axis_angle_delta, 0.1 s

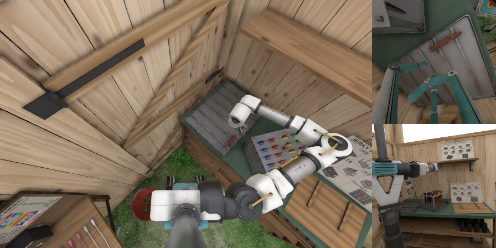R 445 -322 131, 17 -18 -97, 31 94 -12, 52, tips 0 -27 199, -38 -22 122, -23 13 200. Base. Camera 40 -11 1086, 41 0 -91, -1 -100 -1

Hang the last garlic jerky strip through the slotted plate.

position: -2.3 -1.4 -4.3; rotation: 0.41 0.57 -0.71 0.1; thumb: 0.0 0.0 0.0; index: 0.0 0.0 0.0; middle: 0.0 0.0 0.0
base: 0.0 0.0 0.0
